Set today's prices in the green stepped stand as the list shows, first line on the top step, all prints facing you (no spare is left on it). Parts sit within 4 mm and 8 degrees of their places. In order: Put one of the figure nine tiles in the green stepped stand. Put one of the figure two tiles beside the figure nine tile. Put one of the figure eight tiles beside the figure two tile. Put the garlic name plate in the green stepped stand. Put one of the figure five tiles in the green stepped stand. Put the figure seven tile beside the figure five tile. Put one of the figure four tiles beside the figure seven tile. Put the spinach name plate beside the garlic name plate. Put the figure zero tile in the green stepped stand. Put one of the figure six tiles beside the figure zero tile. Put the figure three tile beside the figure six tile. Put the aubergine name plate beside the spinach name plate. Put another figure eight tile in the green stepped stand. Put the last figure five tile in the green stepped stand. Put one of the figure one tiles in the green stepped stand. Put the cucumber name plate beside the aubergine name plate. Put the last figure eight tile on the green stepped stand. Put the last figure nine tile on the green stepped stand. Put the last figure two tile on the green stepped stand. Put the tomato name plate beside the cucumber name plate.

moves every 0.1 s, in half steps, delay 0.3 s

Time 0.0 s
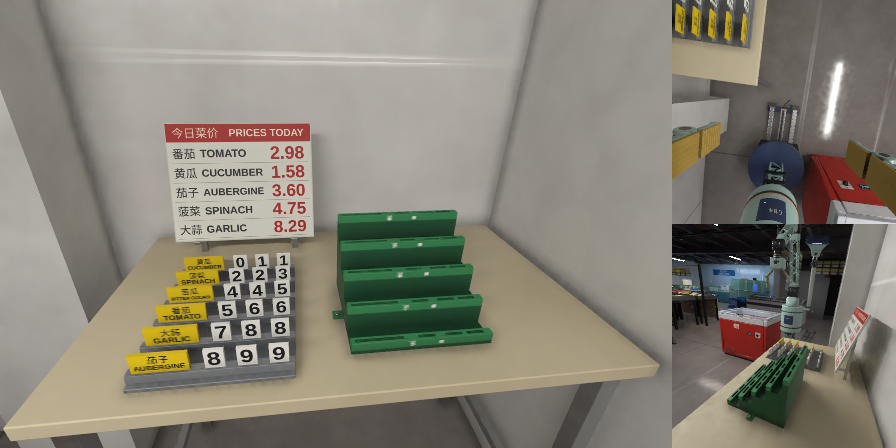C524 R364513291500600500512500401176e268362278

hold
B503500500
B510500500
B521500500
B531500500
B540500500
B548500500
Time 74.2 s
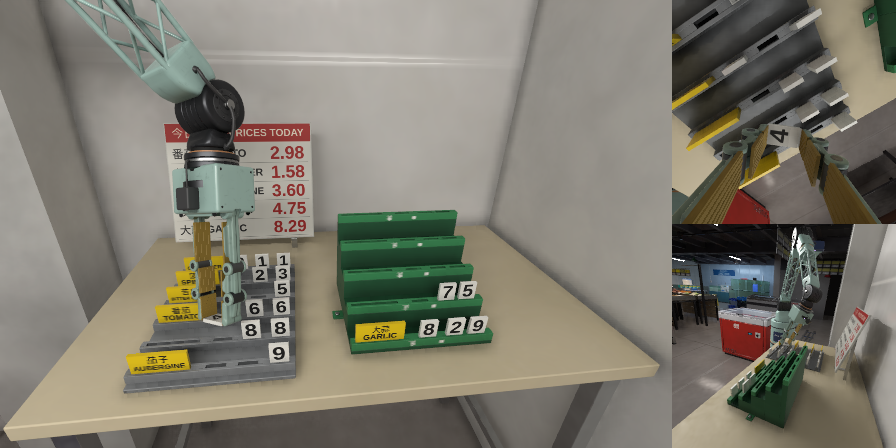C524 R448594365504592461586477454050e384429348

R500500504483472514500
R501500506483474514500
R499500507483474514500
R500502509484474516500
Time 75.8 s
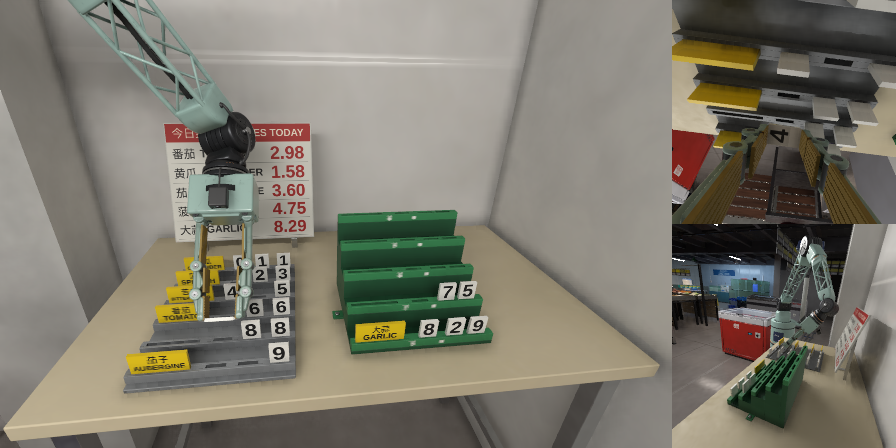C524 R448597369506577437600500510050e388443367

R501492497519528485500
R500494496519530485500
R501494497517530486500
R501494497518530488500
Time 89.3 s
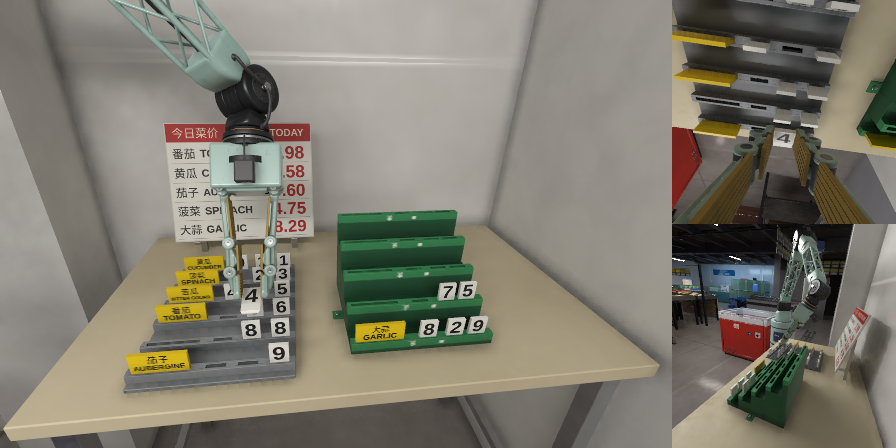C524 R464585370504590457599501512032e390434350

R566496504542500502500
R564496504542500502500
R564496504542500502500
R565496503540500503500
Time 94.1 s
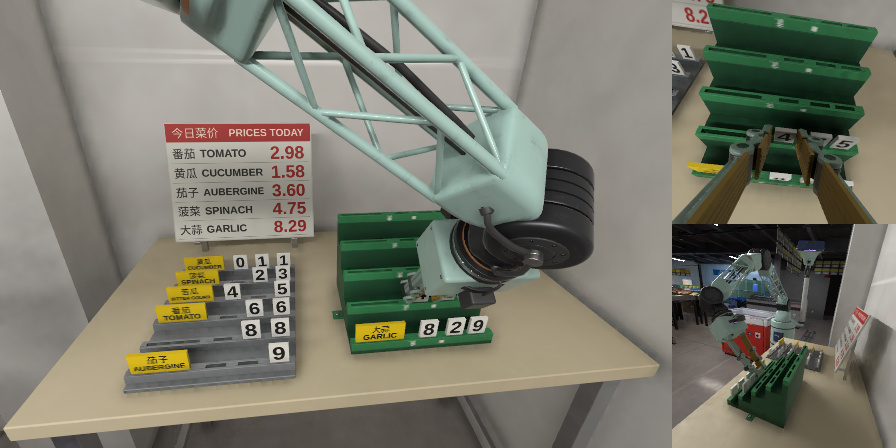C524 R540593375495575566600499509039e443472303

R500454500
R498424501497504502500
R490412503494508506483
R462416510491512509500
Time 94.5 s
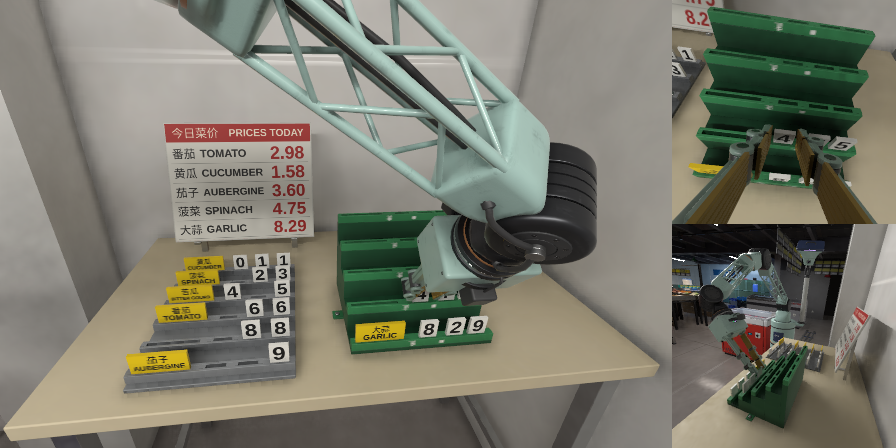C524 R541590375495575566600499509039e443471303

R434436516487518514500
R413468525484524516500
R401498527482526517500
R400516526483526519500
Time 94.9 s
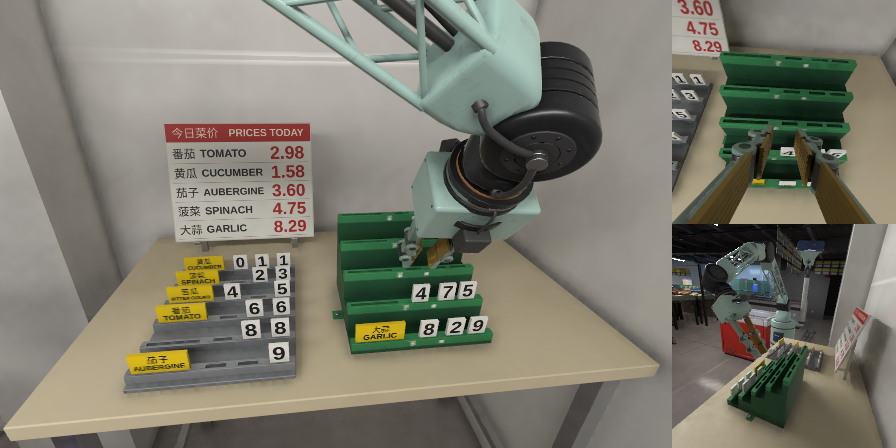C524 R535572376496578563600504501029e435459304

R405516523483526519500
R411514522480528518500
R412512523480528518500
R415514524481528515500
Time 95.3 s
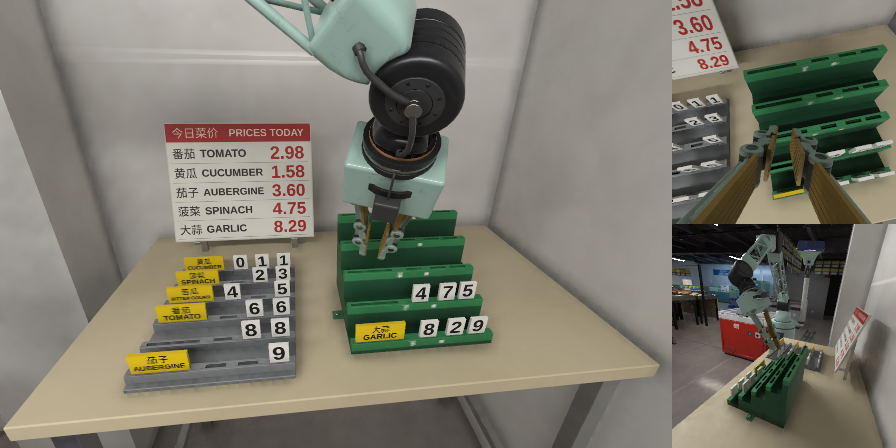C524 R514572382499584555597515479022e419442310

R419514522481528515500
R420512521481530515500
R421514519482530512500
R420514521481530511500
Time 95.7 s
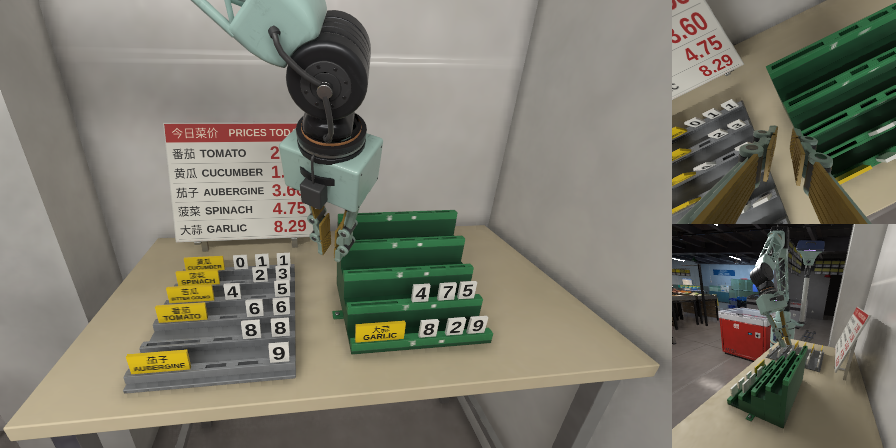C524 R495575387501590544587521455022e405431316

R420512521483530510500
R419512522483532510500
R418514521484532509500
R415514524484532509500
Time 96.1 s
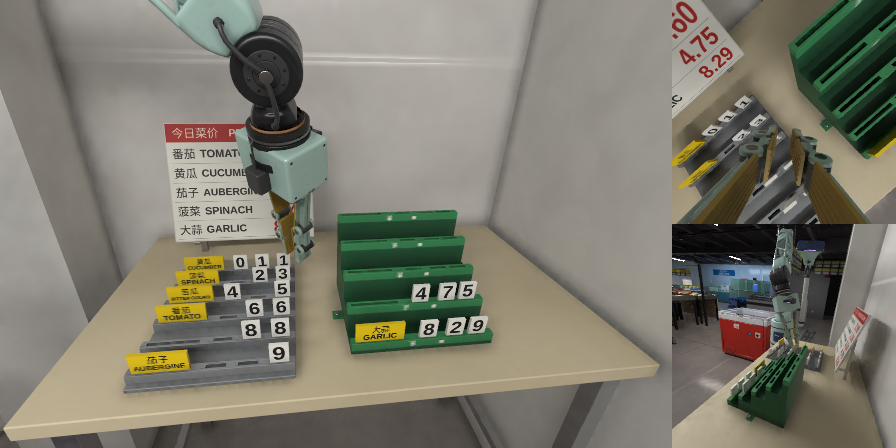C524 R478578391503595532571521433022e394425323

R412514523483532507500
R410514523483532507500
R405516523485534506500
R400518526486534503500
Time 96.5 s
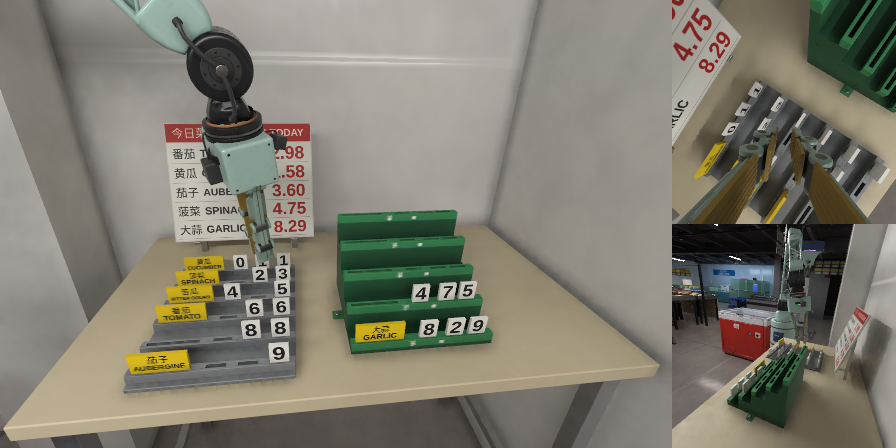C524 R459581396505598521551515415022e383420330

R396518528486532503500
R402530525488528502500
R414544522490522503500
R444558515493514504500
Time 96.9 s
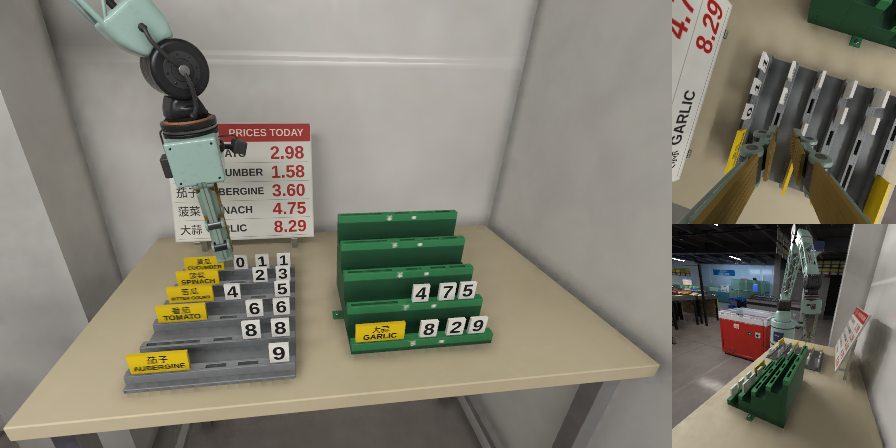C524 R438584401507599509527507404022e371417338

R476562506497508504500
R494552501
R497532499501500502500
R500514500
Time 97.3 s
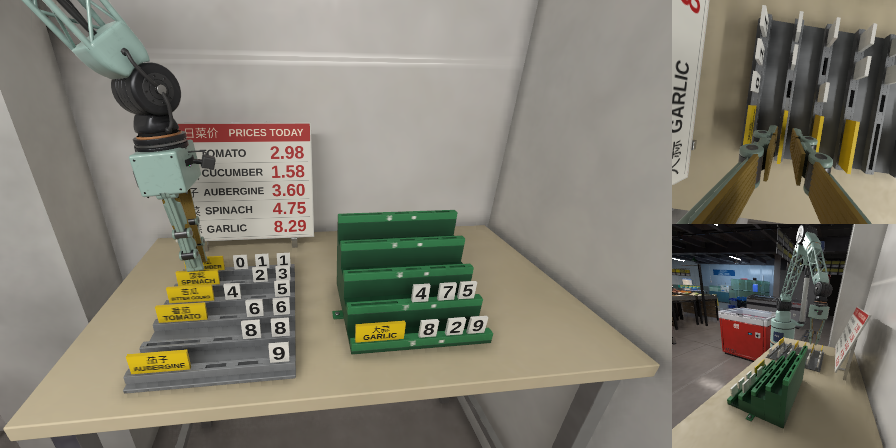C524 R422595405508600501512500401022e365418348

R500504500
hold
hold
R500500500500500500478
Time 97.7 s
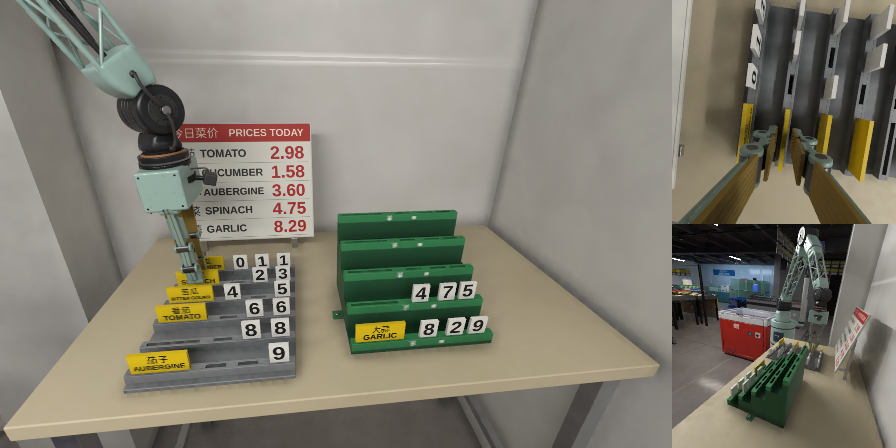C524 R422601406507600501512500401022e368422352

hold
hold
hold
hold
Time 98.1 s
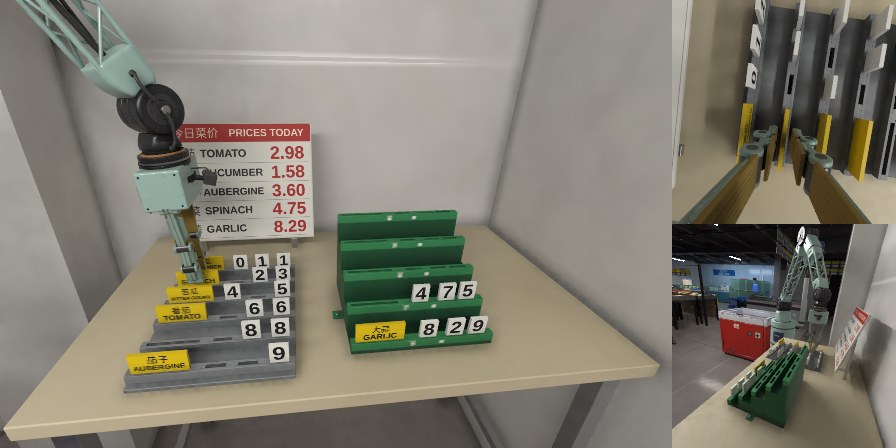C524 R422601405507600501512500401020e368422352

hold
R500498500
R500480500
R500456500
R502428499
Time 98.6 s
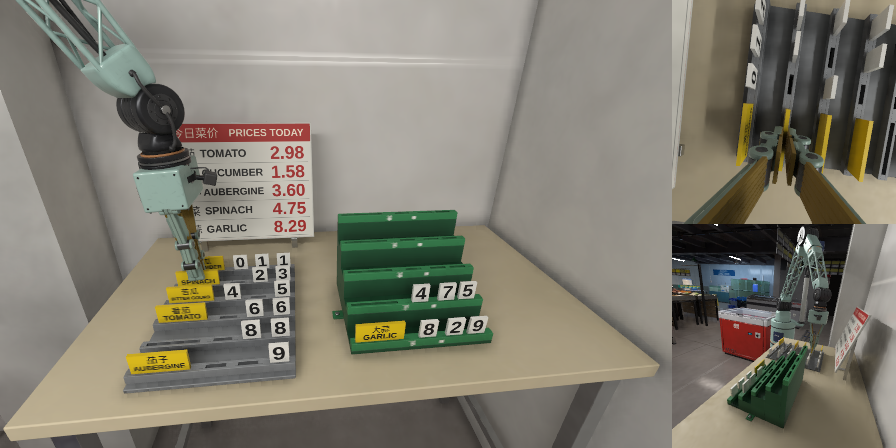C524 R422601405507600501512500401005e368422352

R510412497
R534412488
R563430477
R587460468
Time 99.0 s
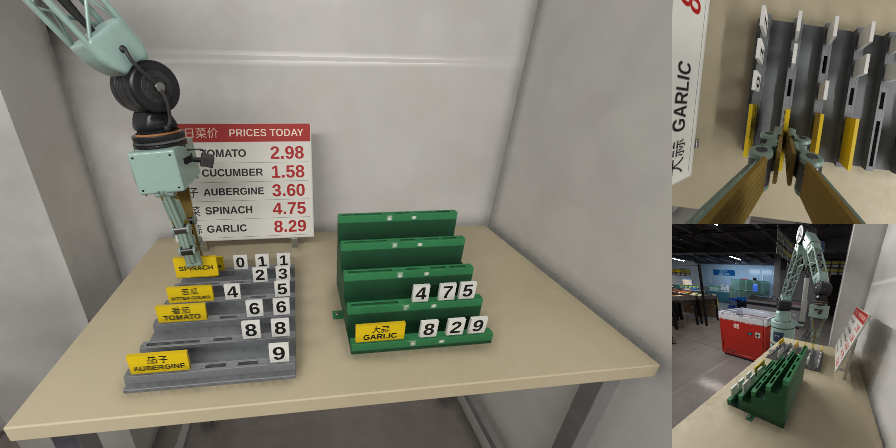C524 R422589405508600502512501401005e364418347

R600486463
R607502461
R607502461
R607502461
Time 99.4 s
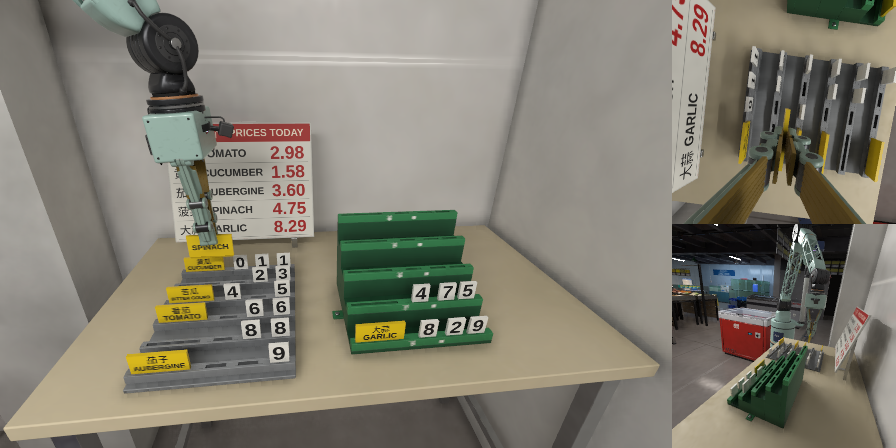C524 R437576400506600502512501401005e364414338

R606502460
R608504460
R607504461
R609504465
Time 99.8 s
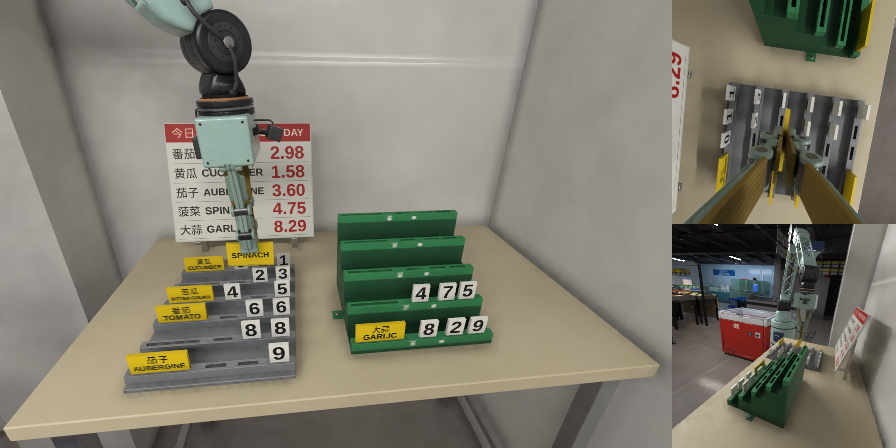C524 R459576392505600501512501401005e378419336

R609502465
R610504471
R610504476
R609506478
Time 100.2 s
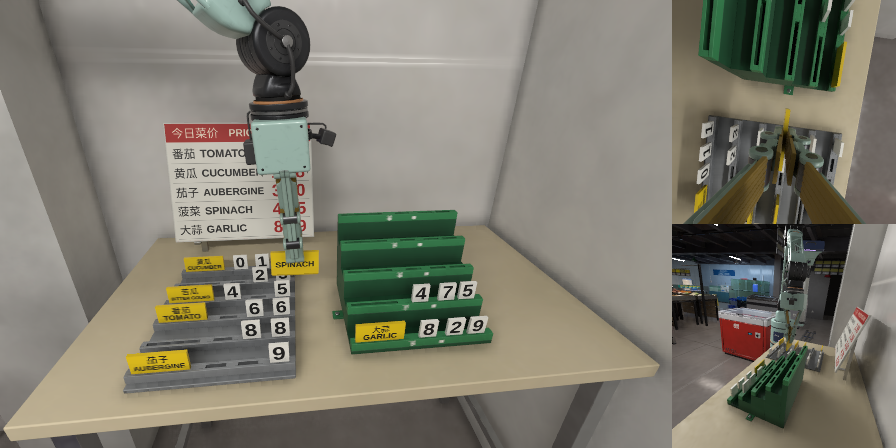C524 R483576384505600501512501401005e391426333

R604512481
R586526486
R564536492
R537536496
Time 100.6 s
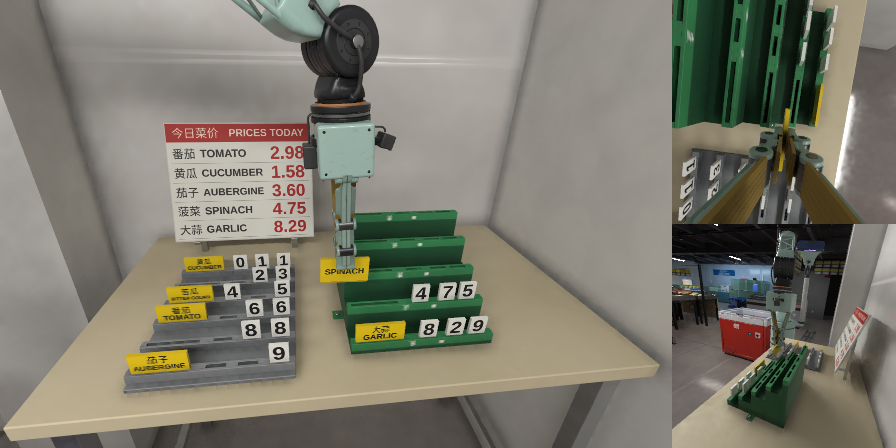C524 R506577379505600501512500401005e406437332

R514530497
R503518498
hold
hold
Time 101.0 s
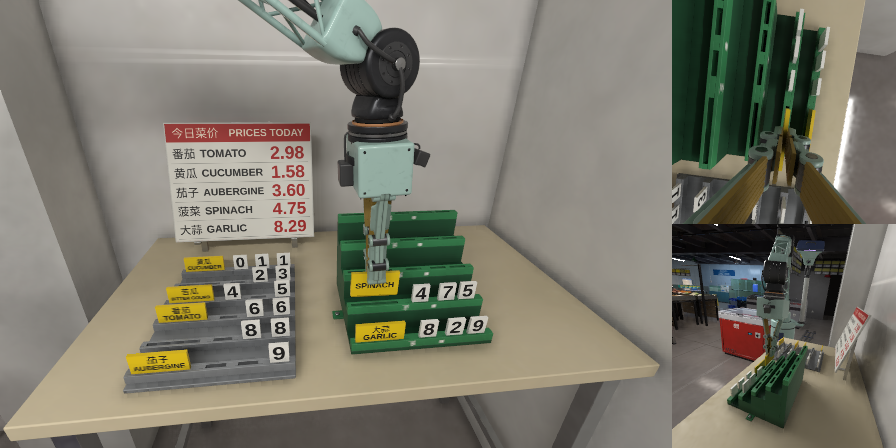C524 R517583377506600501512500401005e416447332

hold
R500506500
R500510500
R500512500
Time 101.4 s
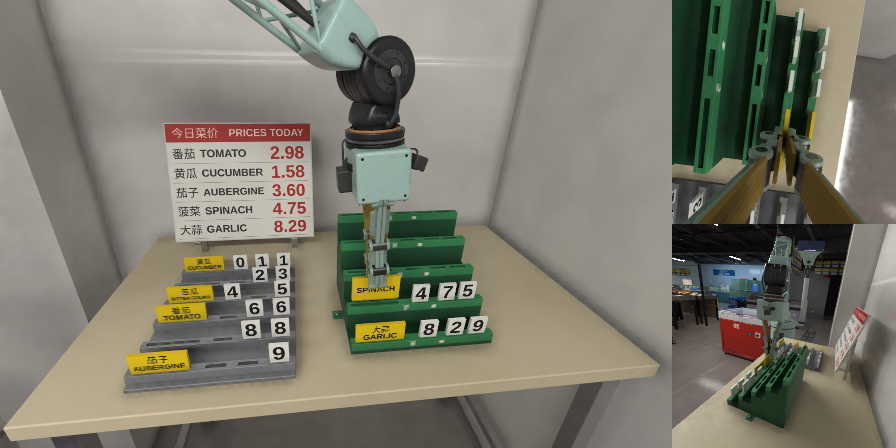C524 R518585377507600501512500401005e416447332

R500510500
R500512500
R500512500
R500512500
